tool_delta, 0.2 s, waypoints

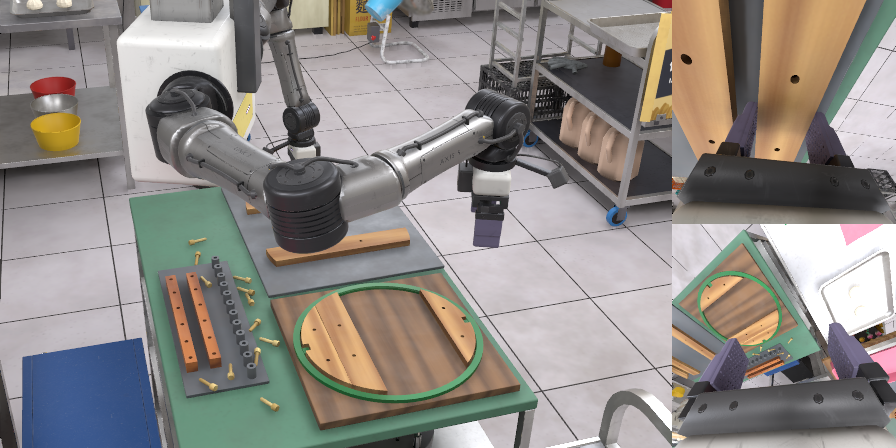R 241 701 1200, 0 100 0, -10 0 -100, 94. L -75 1109 2122, 0 100 0, -30 0 95, 57. Base. Camera 1982, 1 51 86, 100 -1 0

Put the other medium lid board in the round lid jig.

R500500500 L500498477500500499491 B500500500
